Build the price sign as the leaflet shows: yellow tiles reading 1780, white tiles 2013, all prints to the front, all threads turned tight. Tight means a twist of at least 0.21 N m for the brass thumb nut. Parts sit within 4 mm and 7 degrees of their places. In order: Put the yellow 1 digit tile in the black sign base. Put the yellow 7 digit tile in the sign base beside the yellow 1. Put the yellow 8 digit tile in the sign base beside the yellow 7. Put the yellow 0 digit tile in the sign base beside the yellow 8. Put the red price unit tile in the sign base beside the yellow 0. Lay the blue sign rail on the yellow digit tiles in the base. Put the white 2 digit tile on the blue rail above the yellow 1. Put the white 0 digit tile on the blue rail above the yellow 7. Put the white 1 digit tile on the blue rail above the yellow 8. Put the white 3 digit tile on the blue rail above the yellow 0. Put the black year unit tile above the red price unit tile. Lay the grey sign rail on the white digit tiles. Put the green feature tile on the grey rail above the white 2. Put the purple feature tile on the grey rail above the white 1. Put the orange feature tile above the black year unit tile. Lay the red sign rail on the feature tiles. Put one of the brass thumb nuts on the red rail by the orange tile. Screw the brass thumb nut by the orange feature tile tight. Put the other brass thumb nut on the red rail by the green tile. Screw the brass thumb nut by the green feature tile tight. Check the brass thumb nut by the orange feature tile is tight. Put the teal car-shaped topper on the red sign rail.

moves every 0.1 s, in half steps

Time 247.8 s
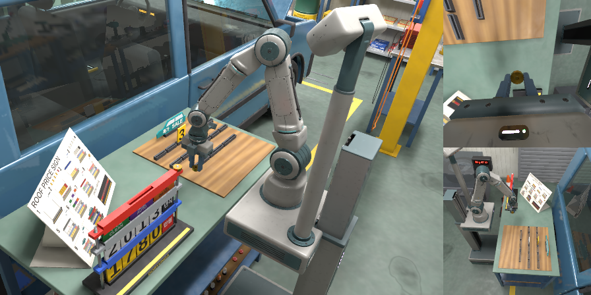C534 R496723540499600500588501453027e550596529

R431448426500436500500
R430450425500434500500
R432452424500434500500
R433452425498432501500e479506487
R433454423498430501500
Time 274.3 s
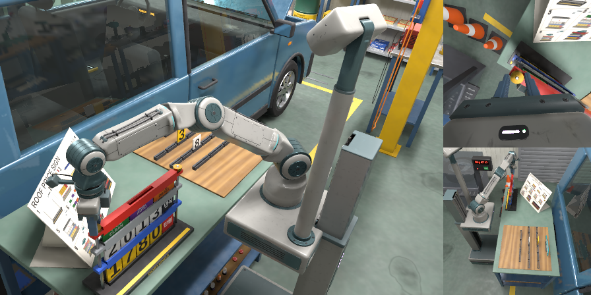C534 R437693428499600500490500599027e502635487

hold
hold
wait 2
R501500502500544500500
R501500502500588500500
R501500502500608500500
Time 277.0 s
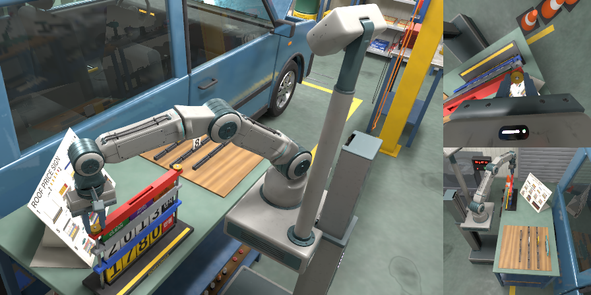C534 R437693428500600499412499453027e513630472

R501500502502608499500
R501500502502608499500
R501500502500610500500
R501500502500610500500
R501500502500602500500
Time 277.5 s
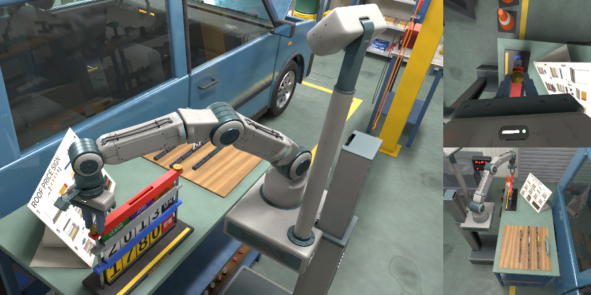C534 R437693428500600499411500547027e515630469

R501500502502566499500
R501500502502528499500
hold
hold
R501500502500498500510
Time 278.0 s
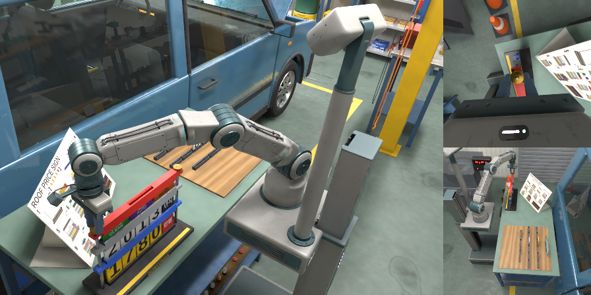C534 R437693428500600499423500564027e515631467

hold
hold
hold
R500500500501494502500
R500500500500458500500
R500498500500416500500
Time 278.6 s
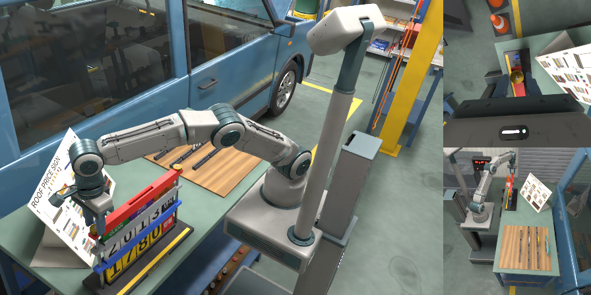C534 R437693428499600500420500560037e515631468

R498498501500394500500
R500500500500392500500
R503500501500392500500
R503500501500390500500
R501498502500390500500
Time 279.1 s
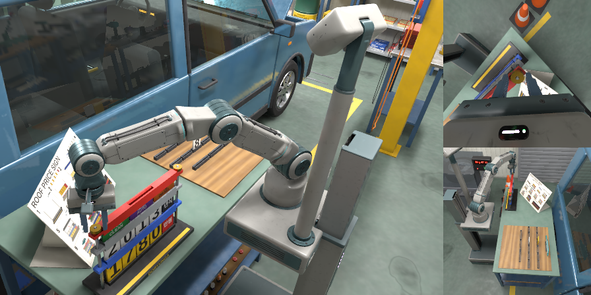C534 R437693428499600500408499462037e513630472

R500498500500390500500
R498498501500390500500
R500500500499390498500
R500500500502392499500
R500500500500392500500
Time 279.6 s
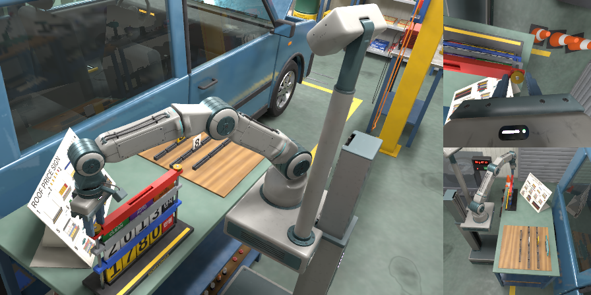C534 R436693428499600500481500402037e511630475

R500500500500390500500
R501498502500390500500
R500500500500390500500
R500500500500390500500
R500500500502392499500
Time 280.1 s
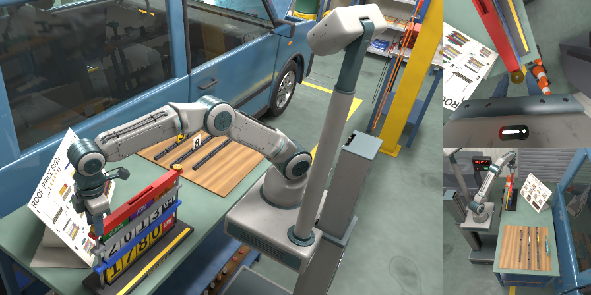C534 R436693428499600499571500430037e508630479

R501500502502392499500
R500500500500390500500
R500500500500390500500
R501498502500390500500
R502500499499390498500
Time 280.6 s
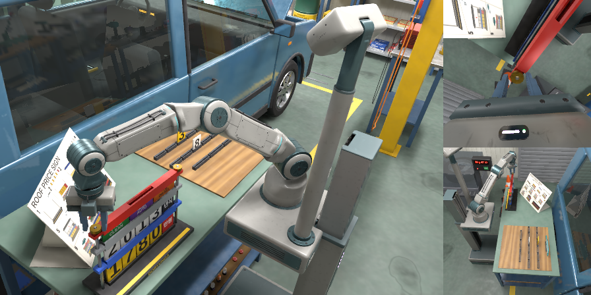C534 R436693428499600500600501510037e506632483

R500500500499392498500
R500500500500398500500
R501500502500434500500
R501498502500474500500
hold
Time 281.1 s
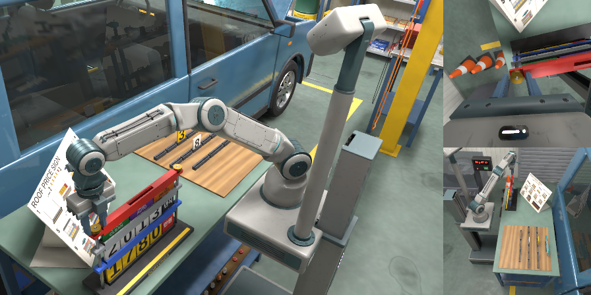C534 R437693428500600500563500577037e504633485

R500500500500500500463
R502500499
hold
hold
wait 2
R502500499500544500500
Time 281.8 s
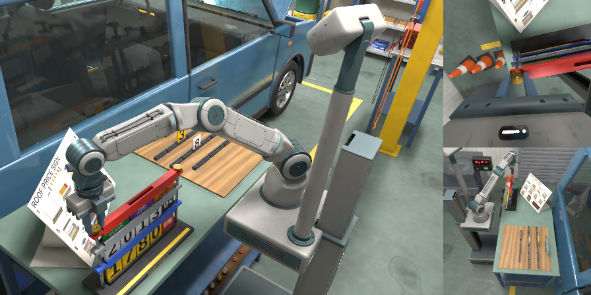C534 R436693428500600500563500578027e504633485

R502500499500588500500
R502500499500608500500
R500500500500610500500
R500500500501610502500
R500500500501610502500
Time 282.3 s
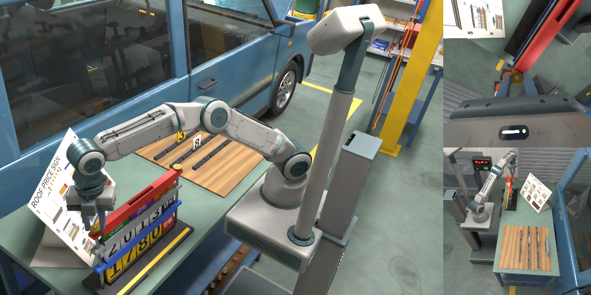C534 R437693428500600500600500500027e506631482

R500500500500610500500
R500500500500610500500
R500500500500610500500
R500500500500606500500
R500500500501582502500
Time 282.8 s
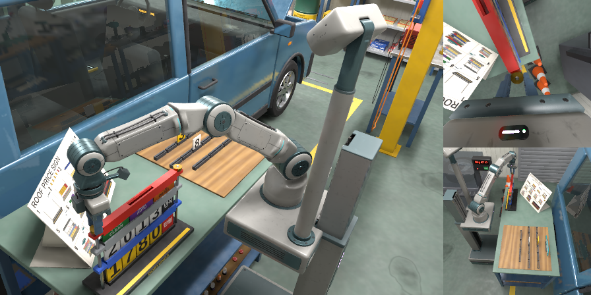C534 R437693428500600499557500418027e509630478

R500500500501556502500
R498500501500540500500
R498500501500538500500
R498500501500538500500
R500500500500538500500
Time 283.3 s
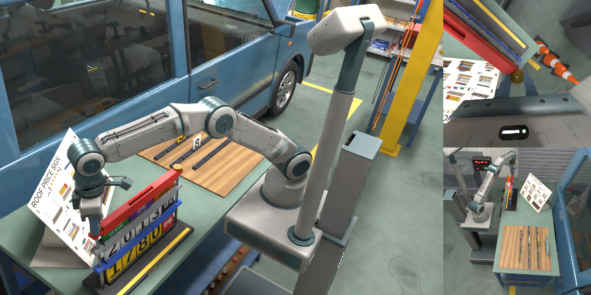C534 R437693428500600500520500402027e510630477

R500500500500536500500
R498500501500536500500
R498500501500538500500
R498500501501538502500
R498500501501538502500
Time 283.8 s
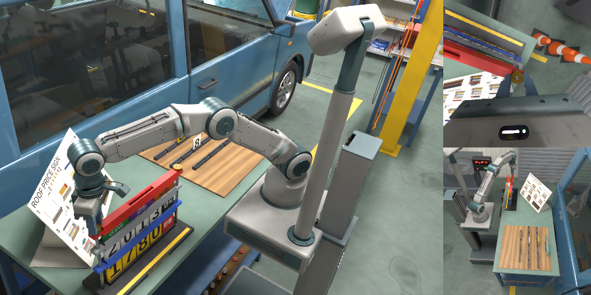C534 R437693428500600500487500401027e511630476

R498500501501538502500
R498500501500538500500
R500500500500492500500
hold
hold
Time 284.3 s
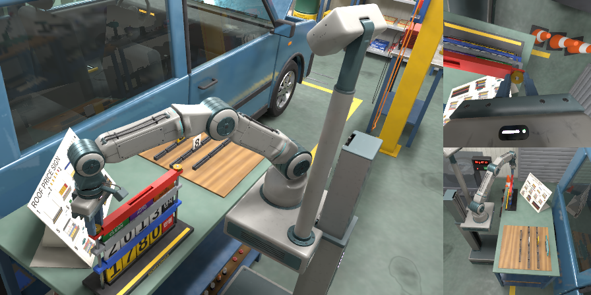C534 R437693428500600500477500403027e511630475

hold
hold
R498500501500526500500
R498500501500554500500
R498500501500570500500
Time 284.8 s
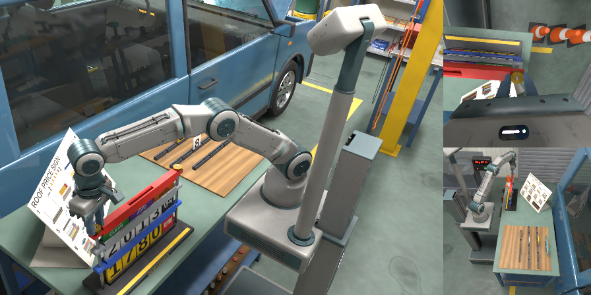C534 R437693428500600500456500410027e511630474

R500500500500570500500
R501500502500554500500
R501500502500536500500
R501500502501528502500
R501500502501526502500
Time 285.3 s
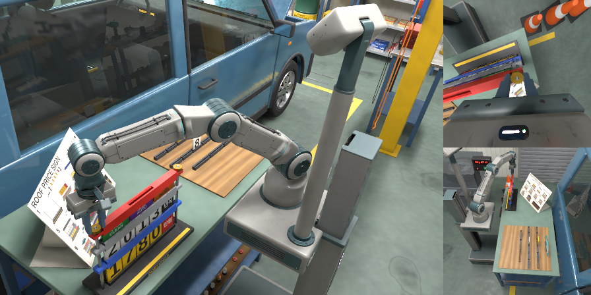C534 R437693428499600500426499433028e512630473

R501500502500494500500
hold
hold
hold
hold
R501500502499516498500
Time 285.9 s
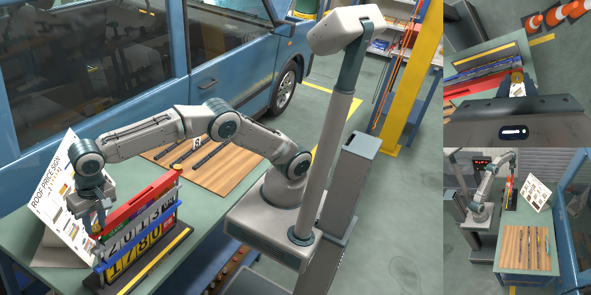C534 R437693428499600499429499430027e512630473

R501500502499528498500
R501500502500526500500
hold
hold
R501498502502504499512
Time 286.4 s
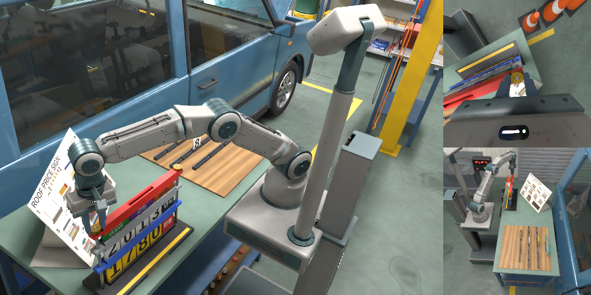C534 R437693428500600499421499439031e513630473

hold
R502500499500502500500
hold
R500496500
R501478502500498500500
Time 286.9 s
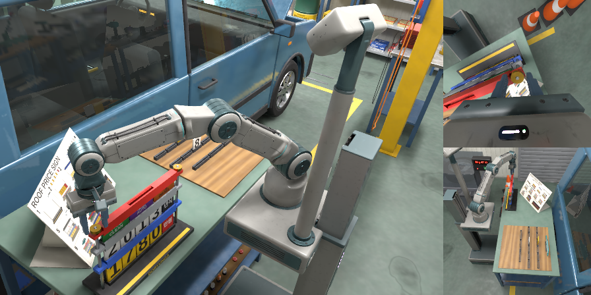C534 R437693428500600499420500440040e513630473

R504460507497494499500
R518448529497484499500
R533446555500474500500
R548456576500460500500
R556470588500446500500
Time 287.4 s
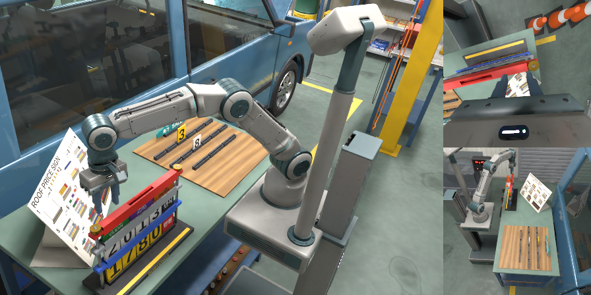C534 R444681440500600498436499423040e520618481

R559482593502438499500
R558488594502436499500
R557492592500434500500
R558494594500432500500
R559496593500432500500
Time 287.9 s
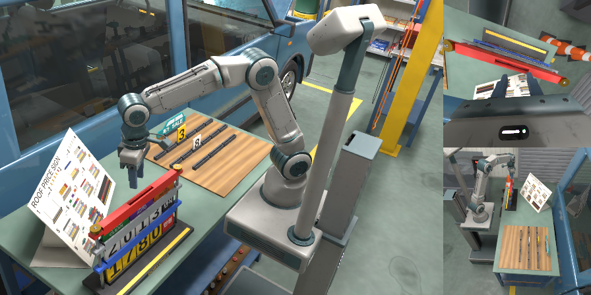C534 R458679462500600499484499401040e536601498

R558498591502432499500
R558500591502432499500
R558502594502434499500
R559506593500438500500
R558512591500442500500
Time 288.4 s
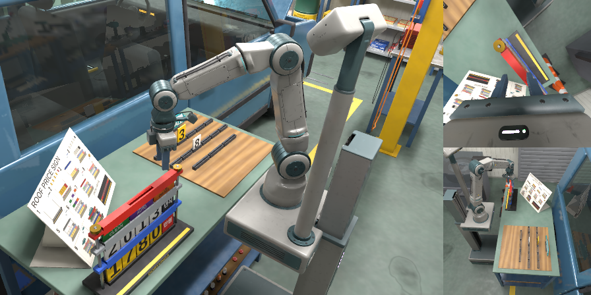C534 R475680488499600500547500412040e554593509

R552524583500452500500
R545534571502464499500
R529540548502480499500
R514536524
R505524509
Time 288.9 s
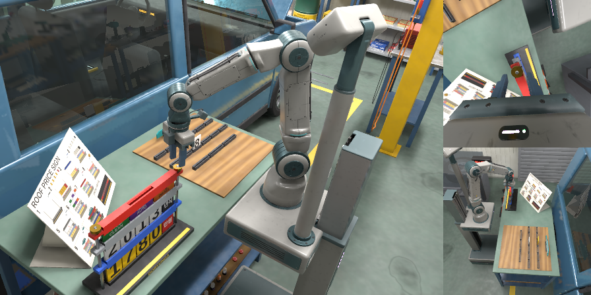C534 R483688501499600500565501424040e562591512

hold
hold
hold
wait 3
R499500498
hold
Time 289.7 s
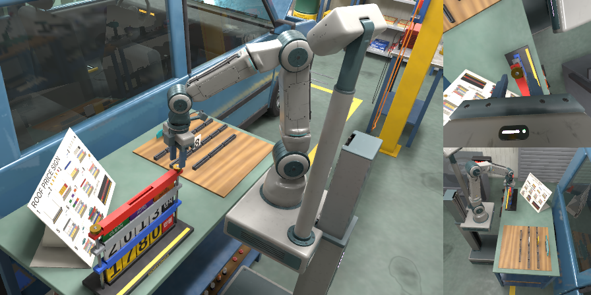C534 R484689501499600500565501424040e561591512

hold
hold
R501512502
R502524503
R502524503
R501516502
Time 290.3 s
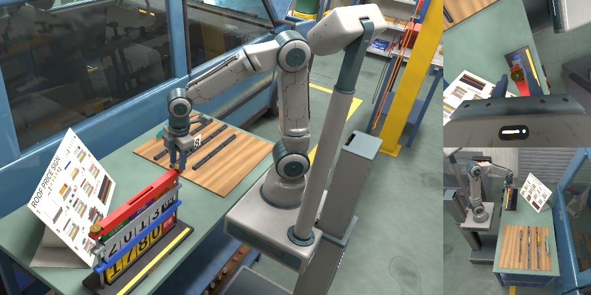C534 R484693501499600500565501424040e560592512

hold
hold
hold
R500500500500500500460
hold
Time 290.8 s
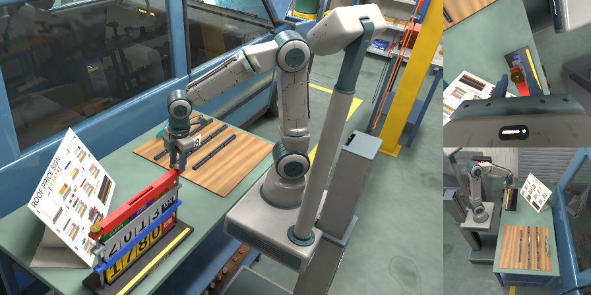C534 R484694501499600500565501424029e559592512

hold
hold
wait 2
R500500500500526500500
R500500500500552500500
R500500500500564500500
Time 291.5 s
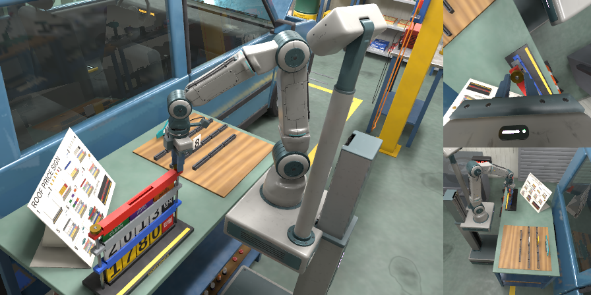C534 R484694501500600500545500411028e559592512

R500500500500564500500
R500500500500564500500
R501500502500564500500
R500500500500490500500
hold
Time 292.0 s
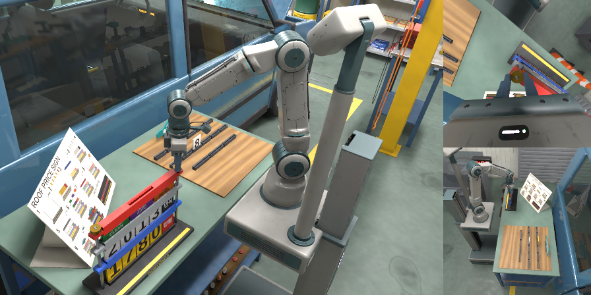C534 R484694501500600500521500402027e559592512

hold
hold
hold
R500500500500512500500
R500500500500526500500
R500500500500524500500
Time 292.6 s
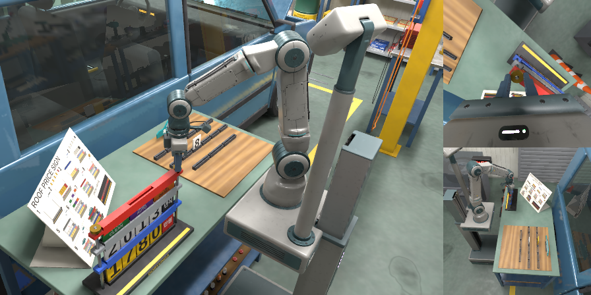C534 R484694501500600500516500401027e559592512

hold
hold
R500500500500504500513
hold
hold
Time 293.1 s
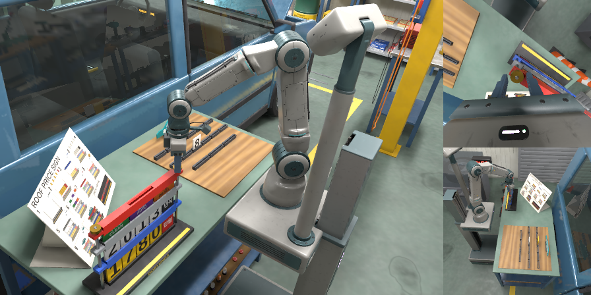C534 R484694501500600500511500401040e559592512

hold
R501496502
R500478504500496500500
R498460513500492500488
R494458542500492500500
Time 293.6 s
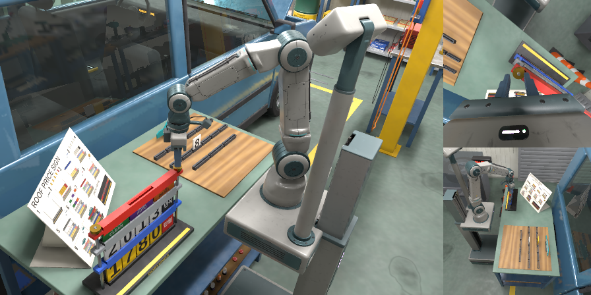C534 R483688503500600500514500401028e561591512

R490470577500492500500
R486490602501490497500
R486508609500486496500
R484520610501482497500
R484526610503482496500
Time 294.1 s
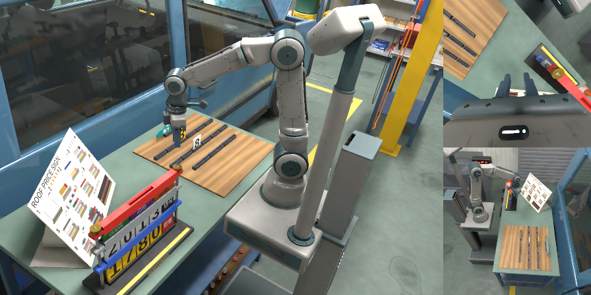C534 R480688529502600500526500403028e558592516

R485528612503482496500
R485530612503480496500
R485530612503480496500
R486530609503480496500
R486532609503478496500
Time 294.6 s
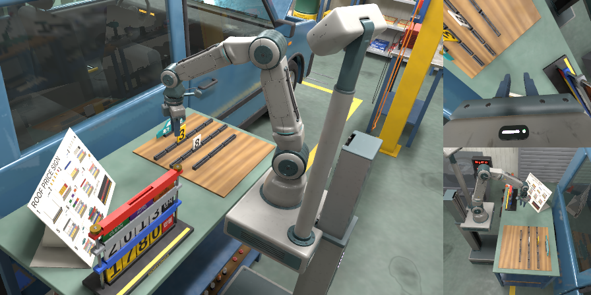C534 R476696558505600503542500409028e546596525

R486532609503478496500
R486532609503478498500
R486530609503478498500
R486530609503478498500
R484532610503478496500
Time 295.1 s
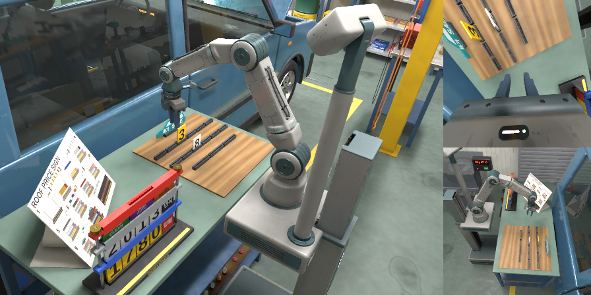C534 R473704587508600506560500420028e534604538

R484532610503478496500
R484532610503478498500e460548555
R486532609503478498500
R485532607503480498500
R483534608503480498500
